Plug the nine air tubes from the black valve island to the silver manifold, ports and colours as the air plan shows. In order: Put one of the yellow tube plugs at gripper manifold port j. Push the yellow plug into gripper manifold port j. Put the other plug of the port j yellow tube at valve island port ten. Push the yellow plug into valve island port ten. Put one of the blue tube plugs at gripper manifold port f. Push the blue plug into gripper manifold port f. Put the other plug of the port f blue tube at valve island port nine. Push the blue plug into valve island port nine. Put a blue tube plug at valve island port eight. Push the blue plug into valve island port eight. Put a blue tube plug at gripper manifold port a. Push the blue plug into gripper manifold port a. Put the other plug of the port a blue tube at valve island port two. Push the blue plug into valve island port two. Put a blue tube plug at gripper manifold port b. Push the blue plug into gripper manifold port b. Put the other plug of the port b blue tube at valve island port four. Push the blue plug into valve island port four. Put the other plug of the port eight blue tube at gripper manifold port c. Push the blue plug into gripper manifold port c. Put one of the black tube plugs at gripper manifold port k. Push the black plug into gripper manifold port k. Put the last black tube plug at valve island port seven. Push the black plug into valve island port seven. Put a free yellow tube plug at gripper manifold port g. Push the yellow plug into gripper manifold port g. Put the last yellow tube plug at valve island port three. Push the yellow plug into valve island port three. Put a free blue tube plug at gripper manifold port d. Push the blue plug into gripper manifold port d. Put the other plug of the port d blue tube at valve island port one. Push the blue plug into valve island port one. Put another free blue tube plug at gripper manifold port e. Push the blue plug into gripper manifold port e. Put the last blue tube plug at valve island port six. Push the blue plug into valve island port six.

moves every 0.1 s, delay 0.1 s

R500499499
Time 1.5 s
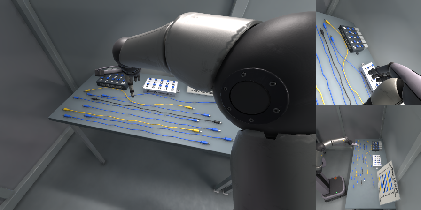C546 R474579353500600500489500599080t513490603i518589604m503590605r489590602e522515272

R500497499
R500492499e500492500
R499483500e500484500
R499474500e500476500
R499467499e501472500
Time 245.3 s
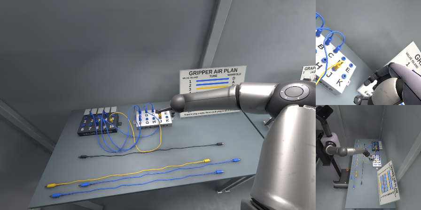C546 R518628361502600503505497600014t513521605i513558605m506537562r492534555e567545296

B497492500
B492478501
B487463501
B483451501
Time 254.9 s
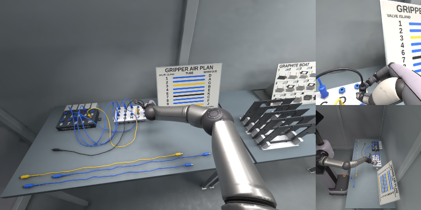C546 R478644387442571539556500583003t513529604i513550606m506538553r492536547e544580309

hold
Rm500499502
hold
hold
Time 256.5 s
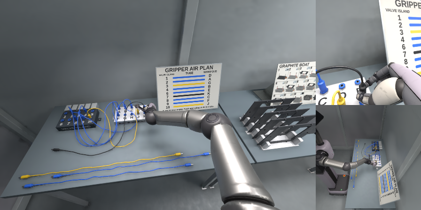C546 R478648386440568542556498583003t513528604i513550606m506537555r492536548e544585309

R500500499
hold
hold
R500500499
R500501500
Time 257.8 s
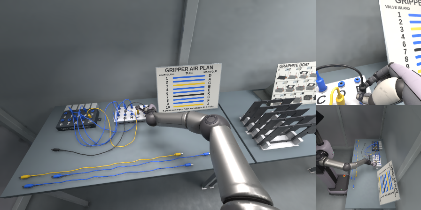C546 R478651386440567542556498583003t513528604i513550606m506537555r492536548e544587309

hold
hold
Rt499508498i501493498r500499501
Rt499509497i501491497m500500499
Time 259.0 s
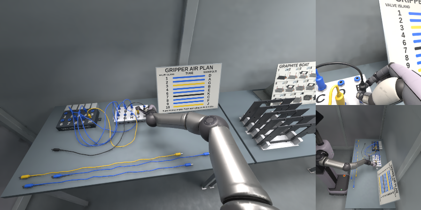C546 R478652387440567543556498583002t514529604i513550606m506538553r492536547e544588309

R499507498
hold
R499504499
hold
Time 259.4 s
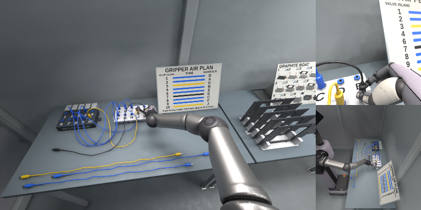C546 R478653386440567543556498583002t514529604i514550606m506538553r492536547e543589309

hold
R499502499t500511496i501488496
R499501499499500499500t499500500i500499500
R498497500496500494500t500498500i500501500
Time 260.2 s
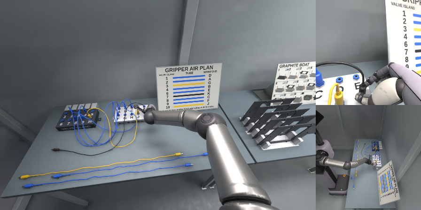C546 R478651387449578536556499583008t514525604i513554606m506538553r492536547e539583309

R497487501486500481500t500499500
R497487502486500481500m500499502r500499502
R496488501487500482500t500501500
R497491500490500487500
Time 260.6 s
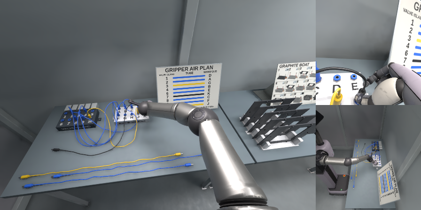C546 R478648387466591524556499583009t514524604i513555606m506537554r492535549e531579309

Rm500500501
Rt499500500m500500504r500499503
Rm499500505r500499504
Rt499499500r500499505
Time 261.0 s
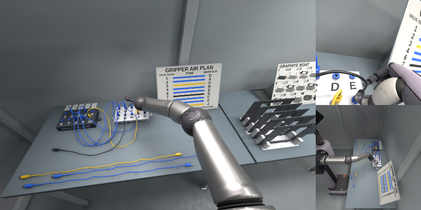C546 R478647387472594519556500583008t513525604i513555606m506537558r492534552e528579309

Ri499500499m500500504
Rt499503500i500494499m500500503r500500502
R499499498t499504500i500494500
R498499498r500500501
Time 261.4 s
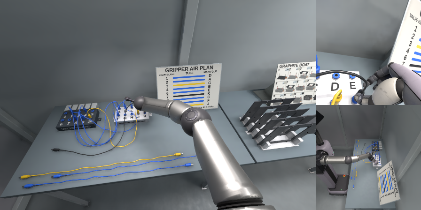C546 R478647387472594519556500583005t513526604i513551605m505537562r492534555e528579309

Rt500504500i500497500
R498500498t500502500i500497499
R499502499t501506498i501492497m500500499r500500499
R499504499t500501500i500498500m500500501r500501500
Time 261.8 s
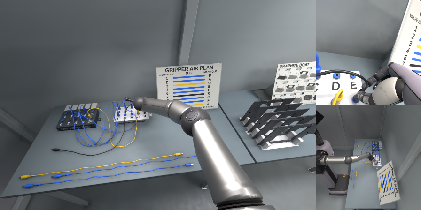C546 R477647387472594519556500583000t513529604i513548605m505537562r492533556e527579309

R500509499t501505499i501495499m500500499r500500499
R499514499t501509497i502491497m500500497r500500497
R499517499t500507498i501493497m500500497
R499519499t500506498i501494498m500500497
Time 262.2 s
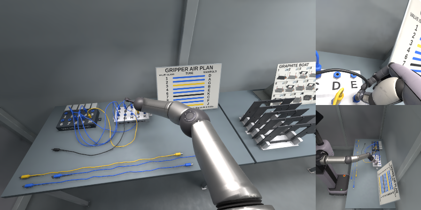C546 R477649388471594520556500583000t514530604i515545605m505537560r492534553e526581310

R499518499m500500497r500500498
Rr500501498
R499510499
R499506499
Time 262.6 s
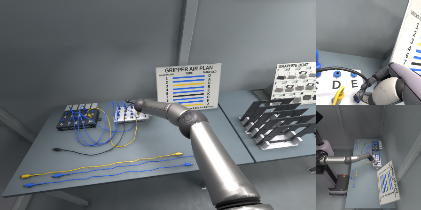C546 R477650388471594520556499583000t514530604i515545605m505537557r492534551e526582310

R499505499
hold
hold
hold
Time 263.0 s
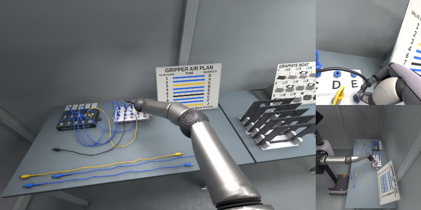C546 R477650388471594520556500583000t514530604i515545605m505537557r492535550e526581309

R499503499t499505499i500496499
R499500499t500502500i500499500
R500492498t500499500i500501500
R502481497t500498500i500502500
R505467495500498501500t500496500i500503500
R508455492501497503500t500495500i500504500
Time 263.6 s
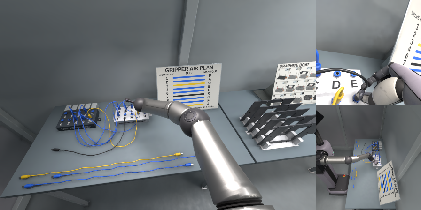C546 R478647386472594519556500583000t514529604i514547605m505537557r492535550e529578309

R513451484502494505500t500493500i499509500m500500502r500499502
R518453475503492507500t499494500i499509500r500499504e558463496
R524464462503490509500
R527477451503489510500i499503500m500500502r500500503
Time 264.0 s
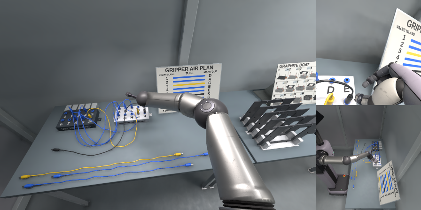C546 R481635383467592519552501585010t514523604i514554605m505537558r492534552e539569310

R528487445503488510500i499501500
R526493444503489509500i499501500m500500502
R523496448503490508500m500500502
R519498455502491507500
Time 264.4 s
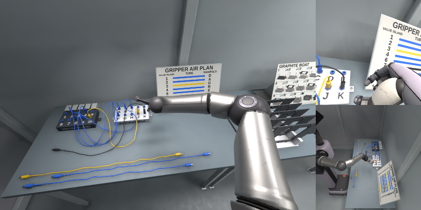C546 R490629367455587518541502591014t513521604i513558605m505537560r492534555e564562304

R513498469m500500502e534504484
R507499482e521505490
Re508503496
R499500497500499501500
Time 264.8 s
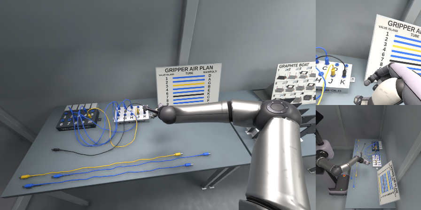C546 R494628358450585517535502594014t513521604i513558605m505536562r492534555e571563300

hold
hold
hold
hold
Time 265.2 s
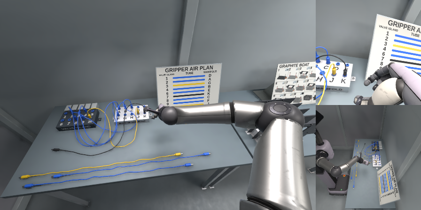C546 R494628357449584516534503594014t513521604i513558605m505536562r492534555e572563300

B500504500
B501511500
B502521500
B503529500
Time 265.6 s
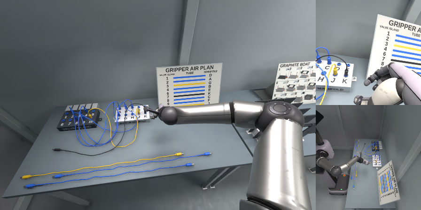C546 R493628357448584516534503594014t513521604i513558605m505536562r492534555e572563300

B503537500
B504544499
B504551499
B505557499
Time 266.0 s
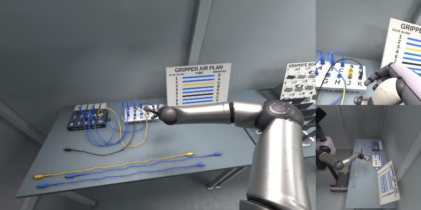C546 R493628357448584516534503594014t513521604i513558605m505536562r492534555e571563300

B505562500
B506567500
B506570500
B507573499
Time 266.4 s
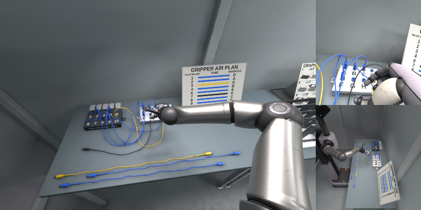C546 R493628357449584516534503594014t513521604i513558605m505536562r492534555e575563300

B507574499
B507575499
B506574500
R500499499 B506573500
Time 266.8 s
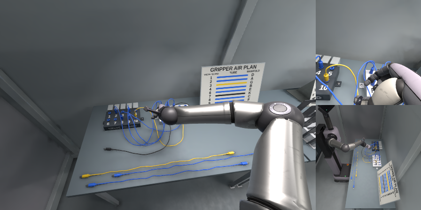C546 R494628357449584516534503594014t513521604i513558605m505536562r492534555e576563300

B506570499
B506567499
B505562500
B505557500
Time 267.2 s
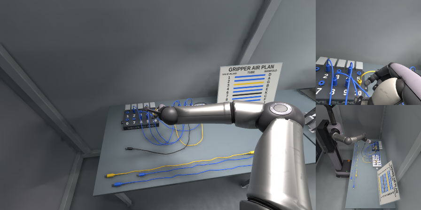C546 R494628357449584516534503594014t513521604i513558605m505536562r492534555e576563300

B505550499
B504543499
B503536500
B502528500
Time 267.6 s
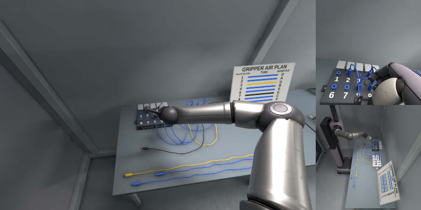C546 R494628357449584516534503594014t513521604i513558605m505536562r492534555e575563299

B502520500
B501511500
hold
hold
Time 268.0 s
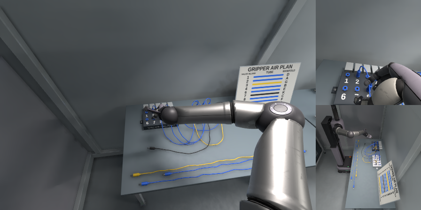C546 R494628357449584516534503594014t513521604i513558605m505536562r492534555e573563299

hold
hold
hold
R503506489501498502500
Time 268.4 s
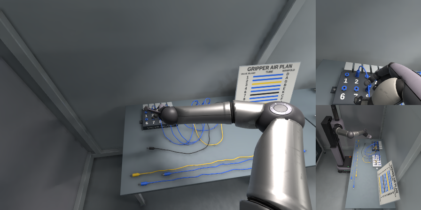C546 R494628357449584516534503594014t513521604i513558605m505536562r492534555e572563300

R509514477502495504500
R516523464502492507500
R520528455503490509500
R522532450503488510500
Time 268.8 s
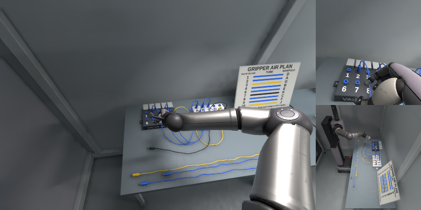C546 R497633351444582515529502596014t513521604i513558605m505536562r492534555e577566297

R522533448504487510500
R518537451504488510500
R512539458503489509500
R503540470502491507500
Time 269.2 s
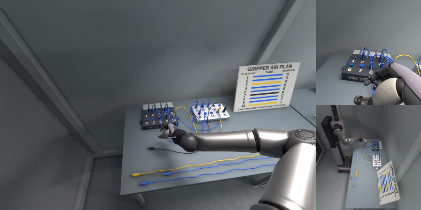C546 R503644335433574510515501599014t513521604i513558605m505536562r492534555e591578285

R495538481
R491534491501497503500e493527503
R489527496e492523505
R492518498501499501500
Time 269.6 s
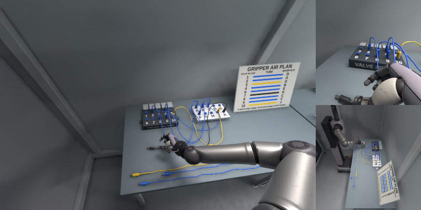C546 R502654330430571507510500599014t513521604i513558605m505536562r492534555e592584284

hold
hold
hold
R499500500
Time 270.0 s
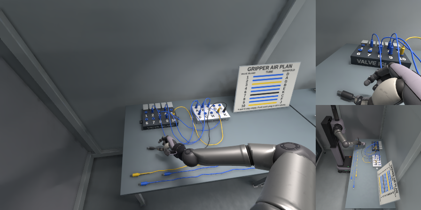C546 R501658330430571507510500600014t513521604i513558605m505536562r492534555e590588285

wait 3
R491503501500499500500
R484505502499498500500
R477508503499497500500
R475510504500497500500
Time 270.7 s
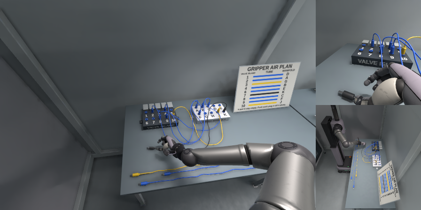C546 R499658330429571506509500600014t513521604i513558605m505536562r492534555e589589286

R479514503500497500500
R485517501500497500500
R490518500500497500500
R493516500500497500500
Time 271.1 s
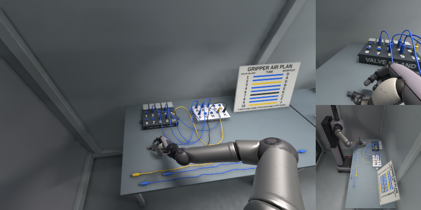C546 R492663331429571504505500600014t513521604i513558605m505536562r492534555e583593291

R495513500
R497510500
hold
R499504499
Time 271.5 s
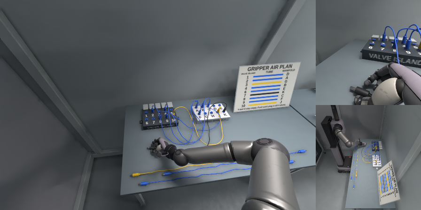C546 R491667331429571502503500600014t513521604i513558605m505536562r492534555e581595291

hold
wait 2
R499501499t499504500i500496500
R499500499
Ri500495500
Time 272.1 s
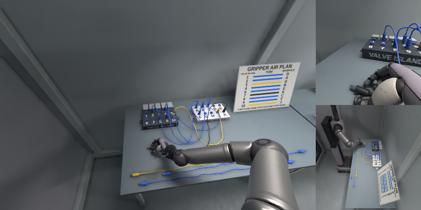C546 R491667331429570502503500600013t513521604i513558605m505536562r492534555e581595292

Rt499504500i500495500
Ri500495500
Rt499504500i500495500
Rt499504500i500494500
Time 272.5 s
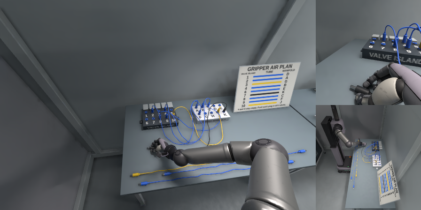C546 R491667331429570502503500600006t513526604i513553606m505536562r492534555e581595292

R500499500t499504500i500494500
R500492499500499499500t500503499i501496498
R501482500500499497500t500508497i501491496m500500498r500500499
R504466501502497492500t501511496i502489495m500500497r500500497
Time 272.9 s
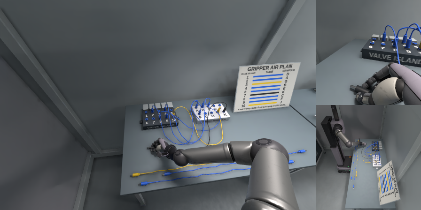C546 R491667331429571502503500600004t513527605i513550606m505536562r492534555e581595292

R507455503504496486500t501507498i501494498
R506453505505495480500t501506499i501496499m500500497e498445511
R504457509505494477500t501506498m500500497r500500498
R500464513505493474500t501508498i501494498r500500498
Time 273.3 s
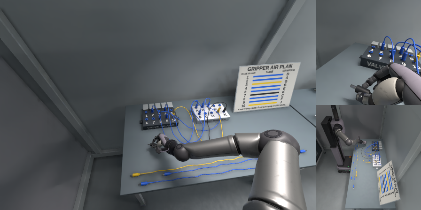C546 R493656332437578502500497600003t513527604i513549605m505537560r492534552e582583294

R498469517506493474500t501509497i501492497m500500497r500500498
R496472520506493473500t501509497i501490497r500500498
R495473521506493474500t501511496i502489496m500500497r500500498e460451514
R494473522506493474500t501507498i501493498r500501498e457453511
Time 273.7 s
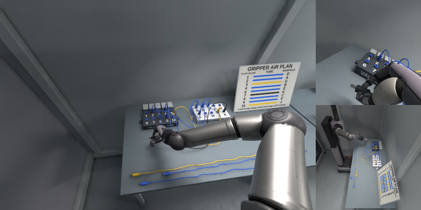C546 R494646337459591503491492599003t513528604i513549605m505537556r492534550e575566299

R494475523506494474500t501505498i501495498e457457508
R493476523506494474500t500505499m500501499e454459505
R493479524506493474500m500501500r500501500
R493481525506493474500m500500501r500501501
